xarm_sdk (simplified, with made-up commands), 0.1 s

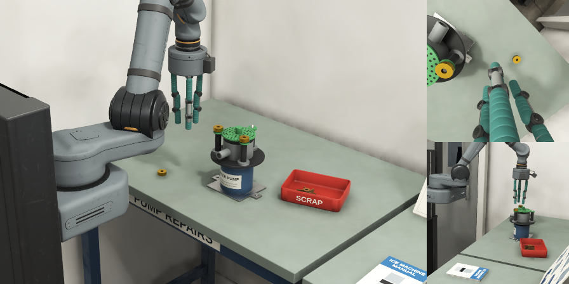R 522 138 178, 0 0 -100, -99 14 0, 39. Base. Camera -686 -1116 912, 66 63 -42, 70 -72 2
arm.set_servo_cartesian([522.0, 138.4, 178.0, 179.8, -0.2, -97.8])
arm.set_gripper_position(256)
base.move(0.0, 0.0, 0.0)

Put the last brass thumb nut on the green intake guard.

arm.set_servo_cartesian([505.3, 176.0, 138.7, 179.7, 0.3, -71.8])
